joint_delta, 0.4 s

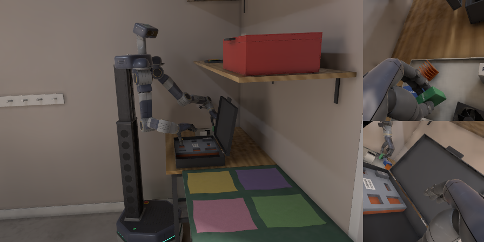R joints 57 9 1 89 70 -115 -92, 354 -301 203, 29 44 -85, 47 71 53, 96, tips 15 -12 123, 21 106 124, 4 106 125, -13 107 122, -28 104 102. L joints 14 44 59 45 -1 -83 -104, 521 395 71, 0 0 -100, -72 69 0, 11, tips 15 -33 124, 24 -60 126, 6 -59 125, -10 -41 58, -22 -41 52. Torso joints 740. Base. Camera 544 -1938 721, -13 96 -25, 99 12 -4

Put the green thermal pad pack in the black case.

R500500500501501499501500 L393459532699522360505489t501488497i499506498m499506498r500499498l500499498 B500500500
